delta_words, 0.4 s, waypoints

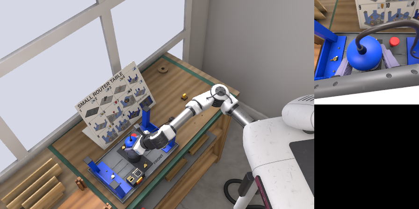R -176 1242 743, -64 70 32, 45 0 89, 59. Base. Camera 1392, -3 78 62, 100 4 0

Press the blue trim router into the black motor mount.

R right 1 down 20 away 1 tipaway 0 close 10 B500500500
